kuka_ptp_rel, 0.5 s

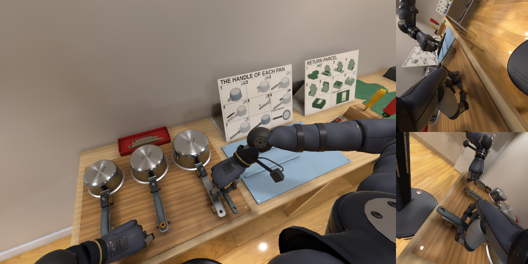R joints 68 77 -95 128 103 -47 -51, 312 -204 864, -8 3 -100, 2 100 3, 5, tips 18 32 107, 18 59 108, 7 45 62, -10 43 56, -22 42 51. L joints 7 53 -49 139 43 -53 -32, 295 88 821, 31 -6 -95, 1 100 -6, 5, tips 17 -32 107, 18 -59 108, 7 -45 63, -10 -43 56, -22 -42 51. Torso joints 690. Base. Head -23 46. Camera 124 -31 1403, 64 -27 -72, -39 -92 0

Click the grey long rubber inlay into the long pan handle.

R: PTP_REL {A1 -1.59, A2 -3.60, A3 -0.90, A4 0.33, A5 -5.26, A6 2.26, A7 5.43}
R: GRIP(0.0)
L: PTP_REL {A1 -0.03, A2 0.09, A3 0.02, A4 0.00, A5 0.05, A6 0.10, A7 -0.03}
L: GRIP(0.0)
